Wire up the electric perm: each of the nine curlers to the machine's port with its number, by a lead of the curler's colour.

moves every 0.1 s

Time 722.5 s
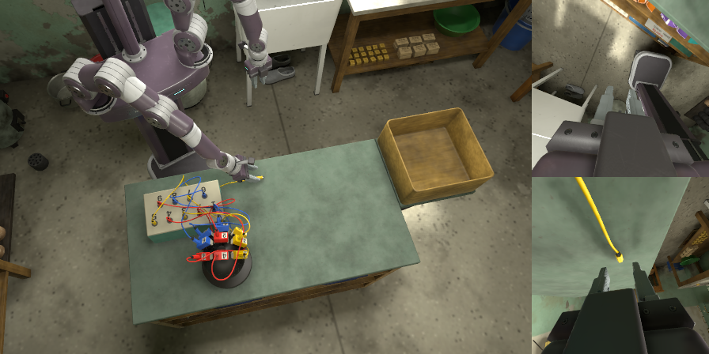C566 R495854414560579511482500598044e419752423 L496803490499600500415499447026e469681494

hold
hold
hold
R500500501500500500482
R501502501
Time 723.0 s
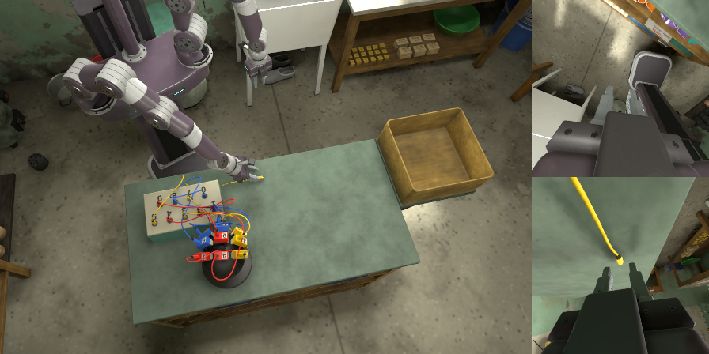C566 R495855414560579511482500598026e419754423 L496803490499600500415499447026e469681494

R502504501
R502504501500501499500
R502503501
R502503501
R501503501
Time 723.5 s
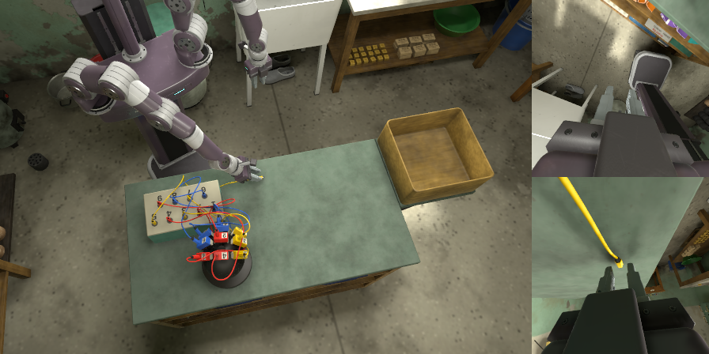C566 R497857414561579511483500599026e420757423 L496803490499600500415499447026e469681494

R500503500
R499504500
R499503500
R499503500
R499504500
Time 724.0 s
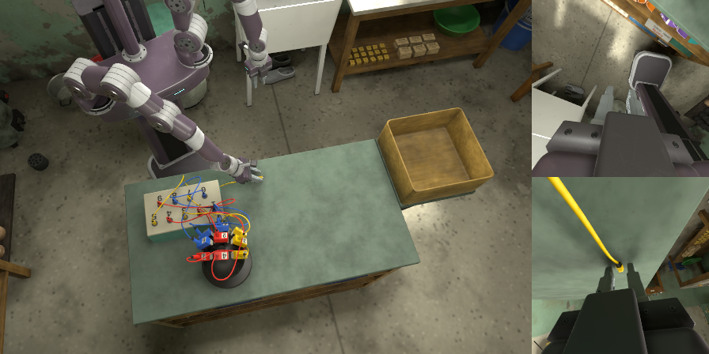C566 R497860414561579511483500599026e420760423 L496803490499600500415499447026e469681494

R499504500
R499503500
R499503501
R499504501
R499499500
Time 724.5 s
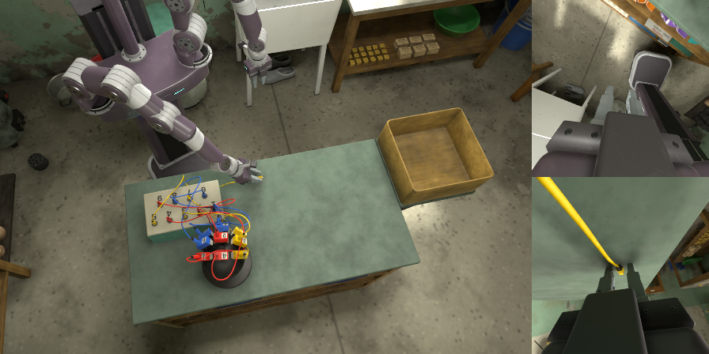C566 R497861414561578510483500599026e420762423 L495803490499600500415499447026e470681494

hold
hold
hold
R499499501
hold
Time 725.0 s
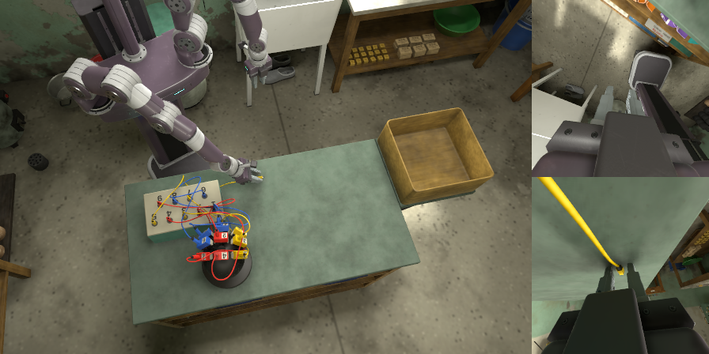C566 R497861414561579510483500599026e420761423 L496803490499600500415499447026e469681494

R499499501500500500474
hold
hold
hold
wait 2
R497487500
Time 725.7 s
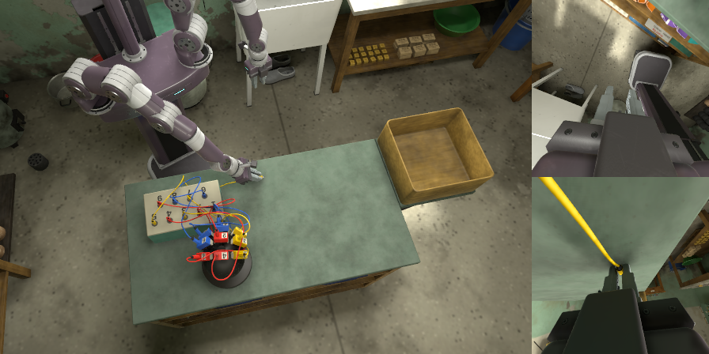C566 R497861415561579511483500599011e420761424 L496803490499600500415499447026e469681494

R496474499500501499500
R494461498501505500500
R494452496503511500500
R494442494505518499500
R494437491506524498500
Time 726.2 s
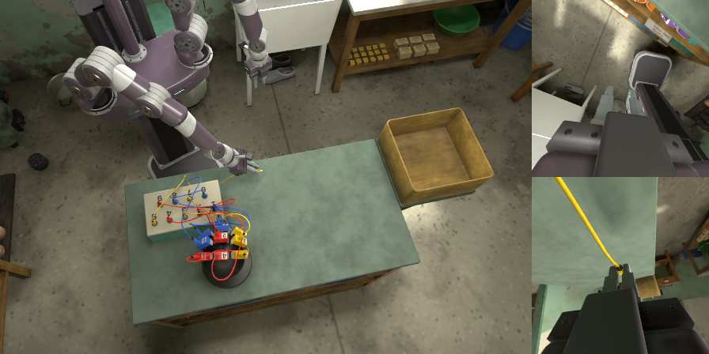C566 R495839412563578503499496600011e416741426 L496803490499600500415499447026e469681494

R494437488508527498500
R495441486509529497500
R496446484510531496500
R496453483510531496500
R497459482511531495500
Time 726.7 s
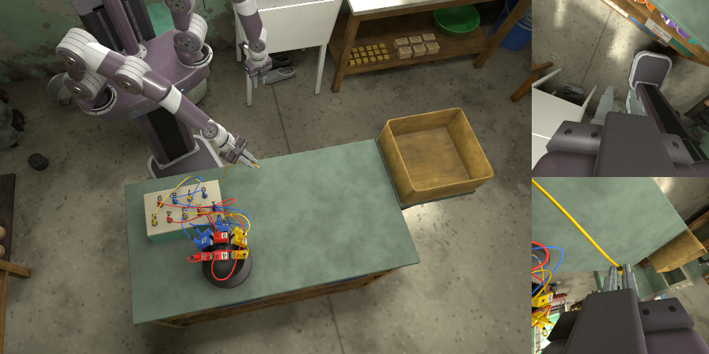C566 R493807403563575479554477581011e407719431 L496803490499600500415499447026e470681494

R498465481511530494500
R499470480511530493500
R499474478511530492500
R499480477510530492500
R498485477510530492500
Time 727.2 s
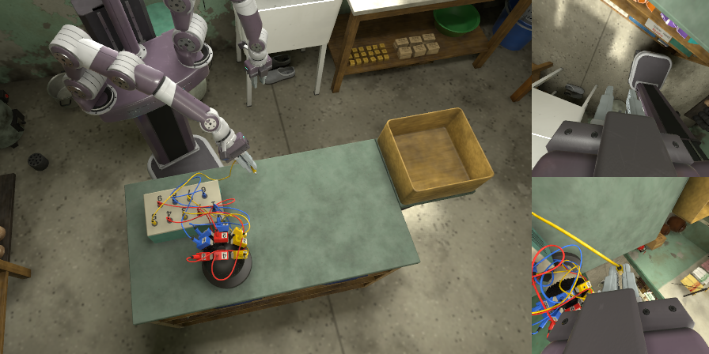C566 R493794392556573461582455535011e403716433 L496803490499600500415499447026e469681494

R498489477510530491500
R498493476511530491500
R497498474510529491500
R497502473510529490500
R496507472510529490500
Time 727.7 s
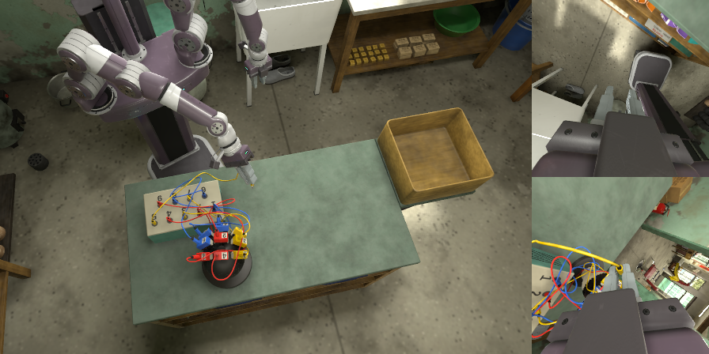C566 R492793378543574448577440478011e406723430 L496803490499600500415499447026e469681494

R495511471509530490500e515516488
R495516470508529490500e517514486
R494519469508528490500e518516484
R491522470507526491500e515518483
R490523472505521493500e512519484
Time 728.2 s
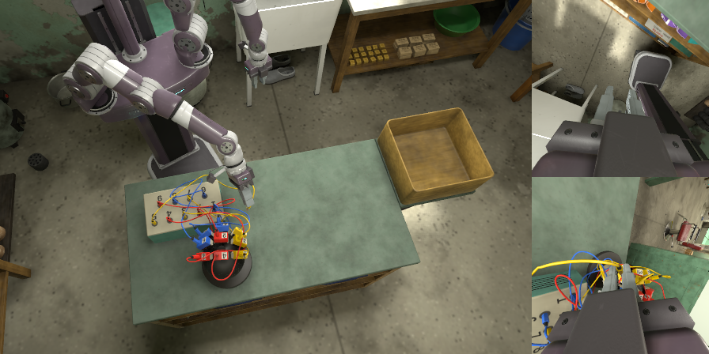C566 R490804361526577441543436436011e415731422 L496803490499600500415499447026e469681494

R490521475503513496500e507519486 Le500501500
R490516480501506498500
R493508489
R497502497499500500500
hold
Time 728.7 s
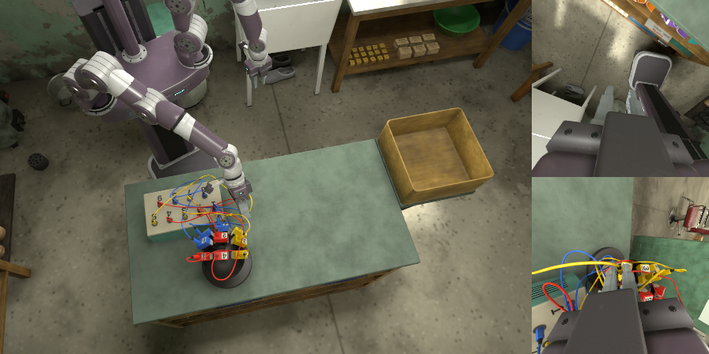C566 R487810354523577440535436432011e416738418 L496803490499600500415499447026e469681494

hold
hold
hold
R498500499
R499501498500501500500
R500503497
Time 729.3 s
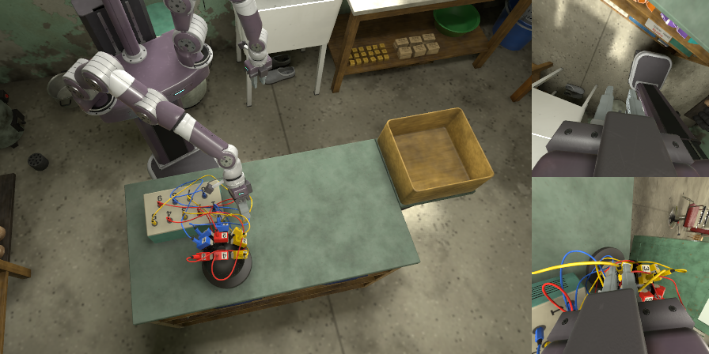C566 R487810354522577440535436432011e417738417 L496803490499600500415499447026e469681494

R500503497499501501500
R499503497
R498502497e501500497
R496501497e500497497
R495501497e499497497
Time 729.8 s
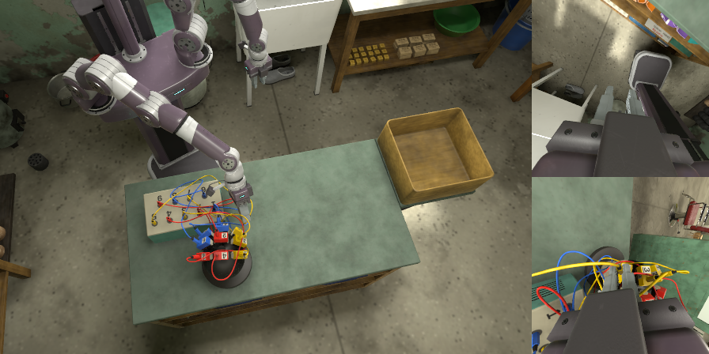C566 R487812352521576439535436432011e418740416 L496803490499600500415499447026e470680494

R494501497e499497497 Le501500500
R494498497
R494498497
R494499497
R495500497
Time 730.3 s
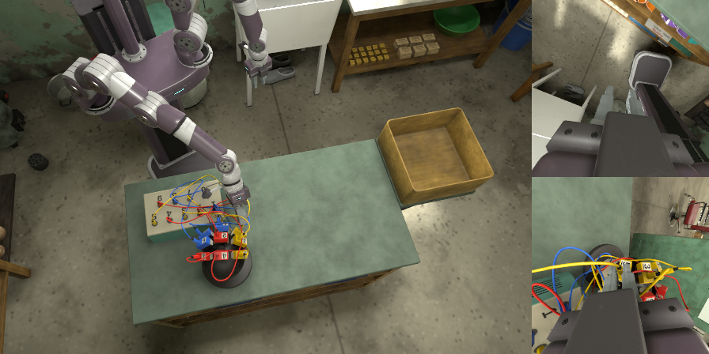C566 R485813350521576439535436432011e417738415 L496803490499600500415499447026e470680494

R496500497
R497500498
R497501499
R497501498
R496500498
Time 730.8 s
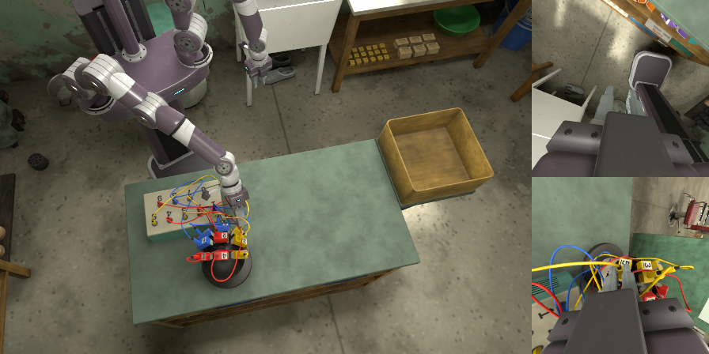C566 R484814349521576439535436432011e416739415 L496803490499600500415499447026e470680494

R496501498
R495501497
R495502496
R495502496
R494502496
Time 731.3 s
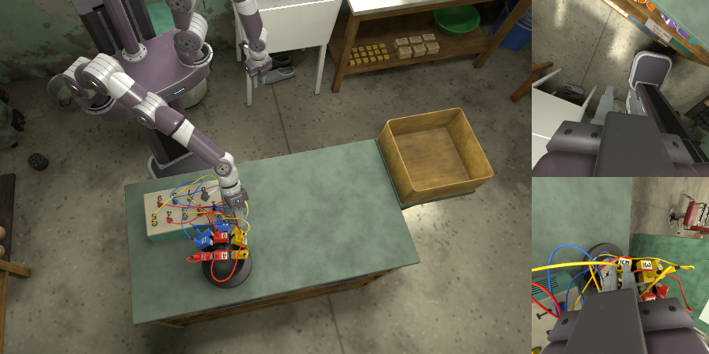C566 R483814349522576439535436432011e416739414 L496803490499600500415499447026e470680494

R493503495
R493504494
R492504493
R492505493
R491505492
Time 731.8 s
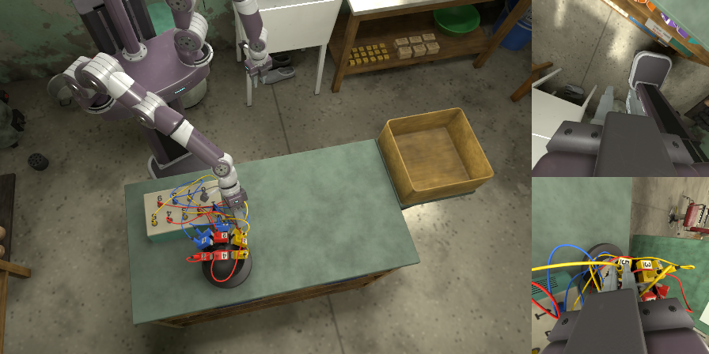C566 R483814348523576440535436432011e415738413 L496803491499600500415499447026e470680494

R491506491
R491506491
R491505492
R490506491
R498500498500500500500
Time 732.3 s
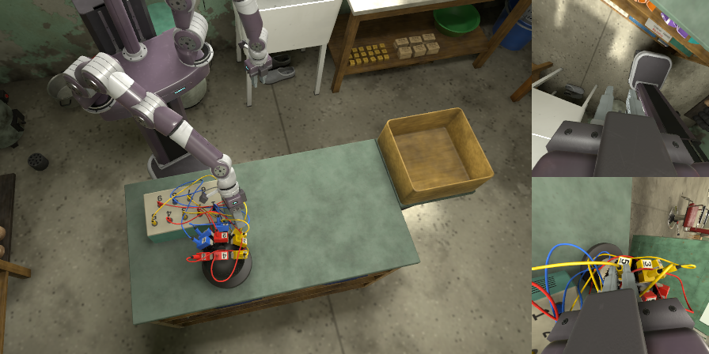C566 R483814348524576440535435432011e415738413 L496803491499600499415499447026e470680494

R498500498500501501500
hold
R497500498
hold
hold
